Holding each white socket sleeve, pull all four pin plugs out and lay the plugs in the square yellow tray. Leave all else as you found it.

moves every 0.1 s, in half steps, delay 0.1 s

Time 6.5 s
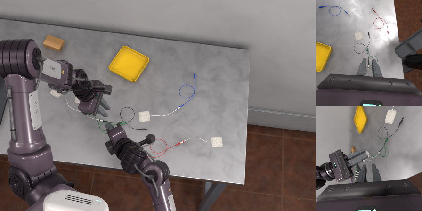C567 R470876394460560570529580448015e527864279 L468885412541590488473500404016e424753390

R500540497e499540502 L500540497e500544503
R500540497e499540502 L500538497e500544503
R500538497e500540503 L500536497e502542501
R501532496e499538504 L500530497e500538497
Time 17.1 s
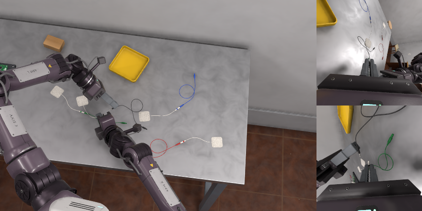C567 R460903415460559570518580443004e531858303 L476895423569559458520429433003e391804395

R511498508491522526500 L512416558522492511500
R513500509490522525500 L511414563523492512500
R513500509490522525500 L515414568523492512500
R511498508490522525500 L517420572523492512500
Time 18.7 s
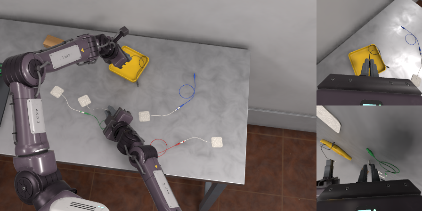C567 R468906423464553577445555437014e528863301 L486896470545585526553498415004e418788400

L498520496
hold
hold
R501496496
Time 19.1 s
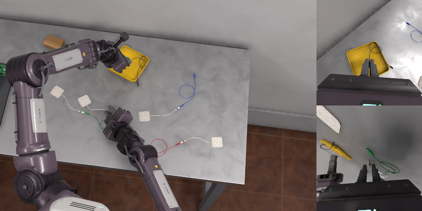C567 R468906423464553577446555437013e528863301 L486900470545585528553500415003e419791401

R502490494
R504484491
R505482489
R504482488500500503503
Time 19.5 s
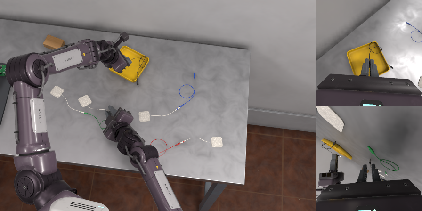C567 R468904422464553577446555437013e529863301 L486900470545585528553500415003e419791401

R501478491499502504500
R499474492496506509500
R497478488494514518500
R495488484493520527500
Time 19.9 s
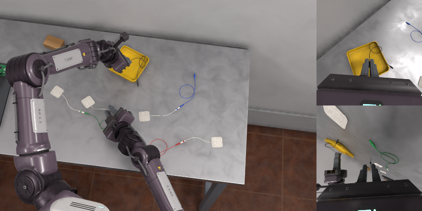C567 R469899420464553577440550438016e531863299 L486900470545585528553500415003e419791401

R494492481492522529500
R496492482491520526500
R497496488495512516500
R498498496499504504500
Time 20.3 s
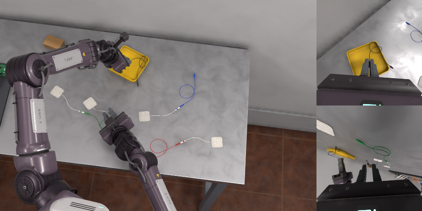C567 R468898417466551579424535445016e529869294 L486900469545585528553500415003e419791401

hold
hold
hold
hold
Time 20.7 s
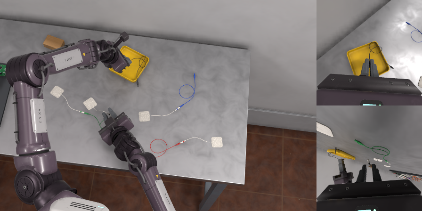C567 R467898417466550579422533446016e528870294 L486900470545585528553499415003e420791401

Re505490506
Re523474516
Re534456525
Re536446529
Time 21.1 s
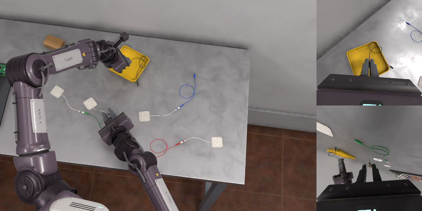C567 R467898417466550579423533446016e531867295 L486900469545585528553500415003e420791401

Re532442531
Re526438532
Re519438531
Re513436529
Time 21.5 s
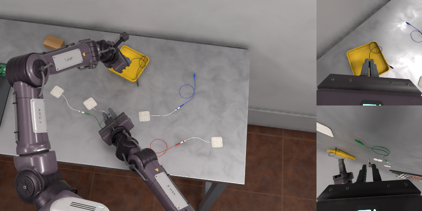C567 R468898417466550579422533446016e538855301 L486900470545585528553500415003e419791401

Re506436529
R501496496499500502500e503440527
R498496489496508512500e502474511
R495494484492518524500e503512492
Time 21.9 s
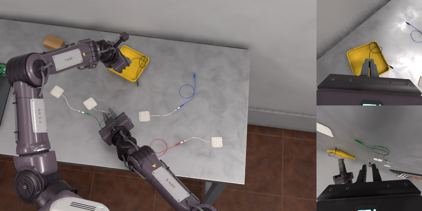C567 R468898417466550579422531446016e541841307 L486900470545585528553499415003e419791401

R494492481492522529500
R496492482492522529500
R496492482492522529500
R494494481492522529500
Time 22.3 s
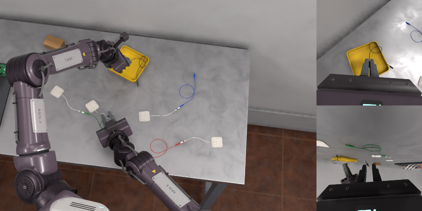C567 R466896413468548582409510459016e543846304 L486900469545585528553500415003e419791401

R494494481490522530500
R494494481490520530500e496528485
R496496482492520529500e495526486
R496496482490522527500e495528484
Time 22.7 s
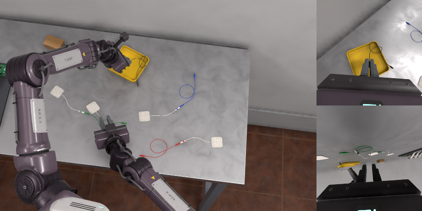C567 R465895410471548583404489473016e543853300 L486900470545585528553499415003e419791401

R494496481490522527500
R494496481492522529500
R494496481492522529500
R496496482492522529500
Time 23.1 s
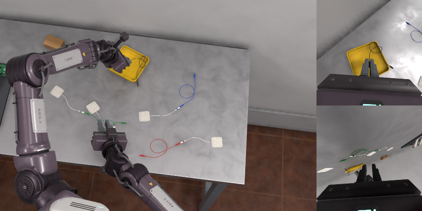C567 R464895406475548584407464493016e541860296 L486900470545585528553499415003e419791401

R496498482492522529500
R496498482492522529500
R494498481492520529500e485524484
R495496479492522529500e486522485
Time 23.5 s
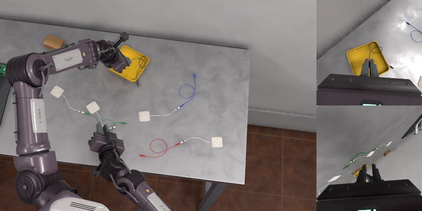C567 R463895403478548585418444511016e538867291 L486900470545585528553500415003e420791401

R495496479492522529500
R494498481492522529500
R496500482492522529500
R494498481492522529500
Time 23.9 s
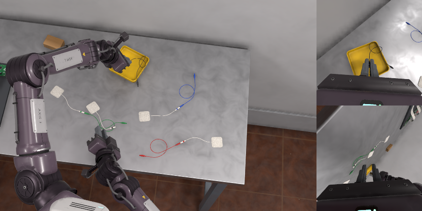C567 R462894399482549585435429527016e535872287 L486900470545585528553500415003e420792401

R494500481490520527500
R494500481492520529500
R496500482492522529500e479518485
R497502480490522527500e479516485
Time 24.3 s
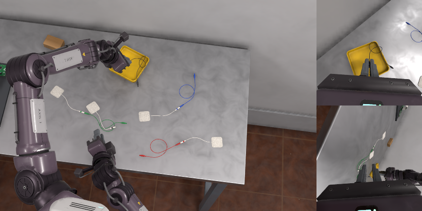C567 R461895396484551584454420540016e529878282 L486900470545585528553500415003e420792401

R494500481492522529500e475518484
R492500480492522529500e473518483
R494502481492522529500e473516483
R494502481492522529500e473516483
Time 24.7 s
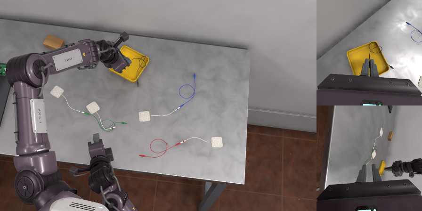C567 R460895392486554583480416551016e525882278 L486900470545585528553500415003e420792401

R494502481492522529500e473516483
R494502481492520529500e473514483
R496502482491518526500
R496500485493516520500
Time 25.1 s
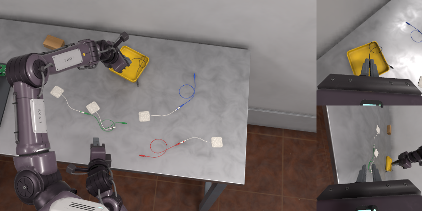C567 R458896388487557581511419558016e519885274 L486900470545585528553500415003e420792401

R497498490497510510500
hold
R500500497500500500500
hold
R500498497 L500500497502498501500
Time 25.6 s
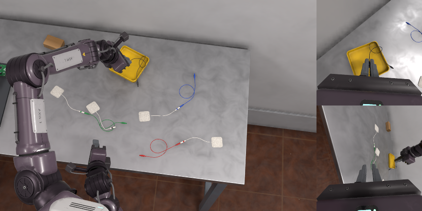C567 R458897387488558580520422559016e517886272 L486900470545585528553500415003e420792401

L501512498502492501500
L504526498500486500500
L506528499500488500500
L501522498502494501512
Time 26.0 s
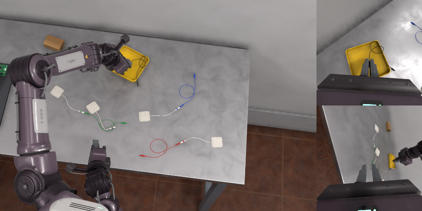C567 R458896386488558581520422559016e517886272 L487904470542585531559500419004e421793402

L500510497
hold
hold
hold
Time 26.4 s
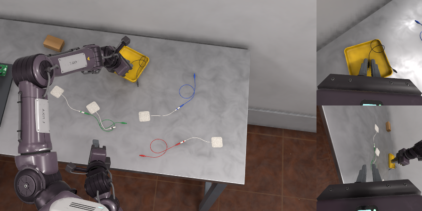C567 R458896387488558581520422559016e517886272 L487907470542585532560501420016e423795403

hold
hold
hold
hold
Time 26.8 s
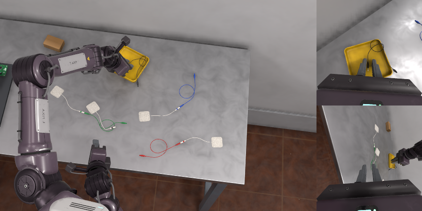C567 R458896387488558581520422559016e517886272 L487907470542585532560501420016e423795403

hold
hold
hold
hold
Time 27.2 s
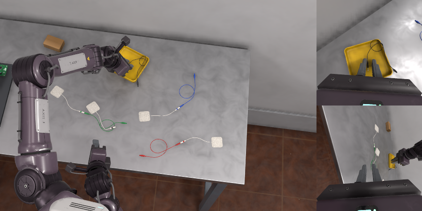C567 R458896387488558581520422559016e517886272 L487907470542585532560501420016e423795403

hold
hold
hold
hold
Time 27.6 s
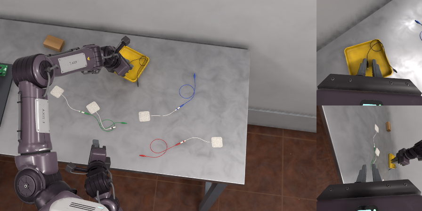C567 R458896387488558580520422559016e517886272 L487907470542585532560501420016e423795403

hold
hold
hold
hold
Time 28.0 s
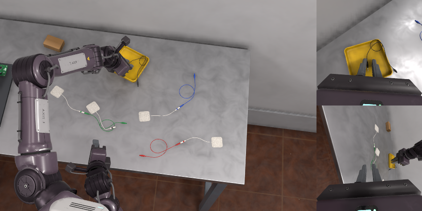C567 R458896387488558580520422559016e517886272 L487907470542585532560501420016e423795403

hold
hold
hold
hold
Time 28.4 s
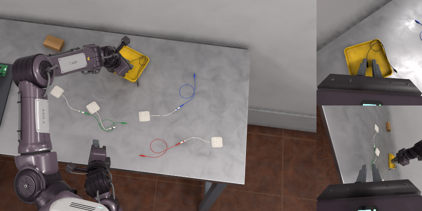C567 R458896387488558581520422559016e517886272 L487907470542585532560501420016e423795403

hold
hold
hold
hold
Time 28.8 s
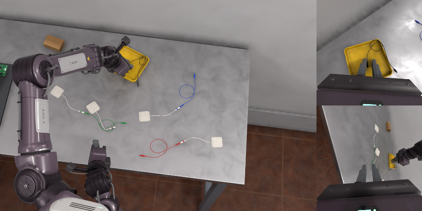C567 R458896387488558581520422559016e517886272 L487907470542585532560501420016e423795403

hold
hold
hold
hold
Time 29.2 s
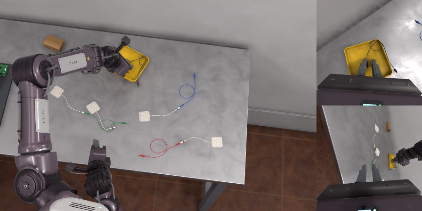C567 R458896387488558581520422559016e517886272 L487907470542585532560501420016e423795403

hold
hold
hold
hold
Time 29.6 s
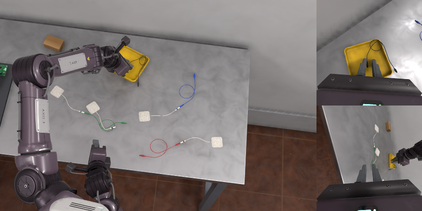C567 R458896387488558581520422559016e517886272 L487907470542585532560501420016e423795403

hold
hold
hold
hold
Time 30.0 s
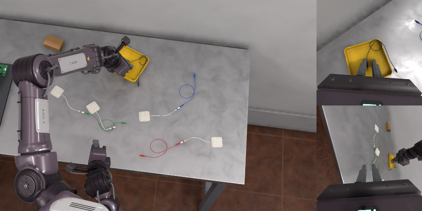C567 R458896387488558580520422559016e517886272 L487907470542585532560501420016e423795403

hold
hold
hold
hold
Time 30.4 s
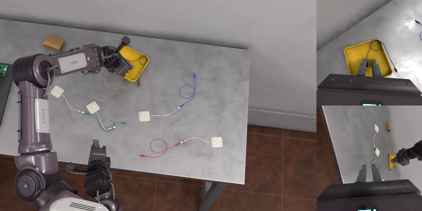C567 R458896387488558581520422559016e517886272 L487907470542585532560501420016e423795403

hold
hold
hold
hold
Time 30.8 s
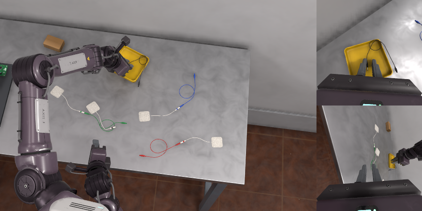C567 R458896387488558581520422559016e517886272 L487907470542585532560501420016e423795403

hold
hold
hold
hold
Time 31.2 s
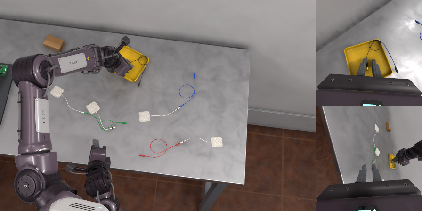C567 R458896387488558581520422559016e517886272 L487907470542585532560501420016e423795403

hold
hold
hold
hold
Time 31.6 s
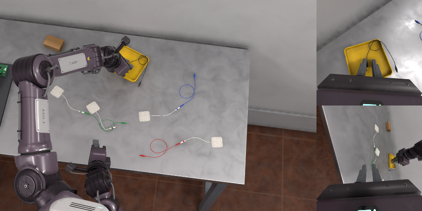C567 R458896387488558581520422559016e517886272 L487907470542585532560501420016e423795403

hold
hold
hold
L500478497
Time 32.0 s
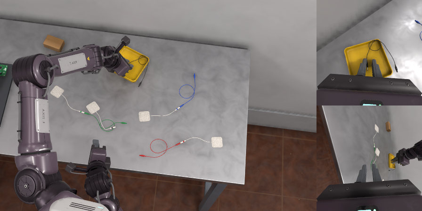C567 R458896387488558581520422559016e517886272 L487907470542585532560501420016e423795403

L499456494500500500540
L494432488
L486422478
L468442449498500503500
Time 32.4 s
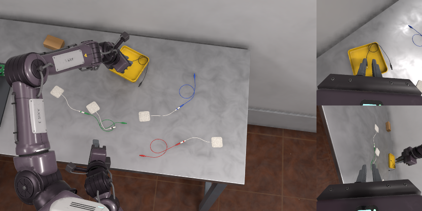C567 R458896387488558580520422559016e517886272 L486896469542585532560501420016e419790401

L448472422496500505500
L439496411495502506500
L437512410495502506500e452478470
L437522410495502506500e461480472
